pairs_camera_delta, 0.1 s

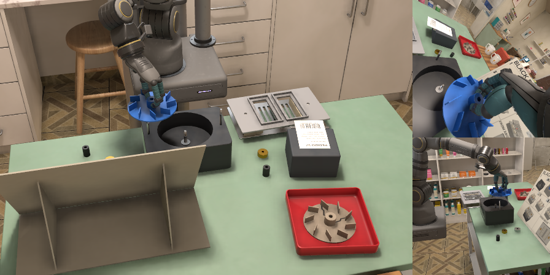R -131 -91 1325, 0 77 63, 63 49 -60, 19, tips 13 23 104, 20 54 105, 6 54 105. Base. Camera 1748, 0 -77 -64

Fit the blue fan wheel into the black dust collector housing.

position x=+63 y=+6 z=+30 rotation rx=+0.2 ry=-11.2 rz=-9.2 grip=-15 thumb thumb_x=+2 thumb_y=+18 thumb_z=-6 index index_x=-2 index_y=-10 index_z=-3 middle middle_x=+0 middle_y=-8 middle_z=-3 | base forward=+0 left=+0 turn_left=+0.0
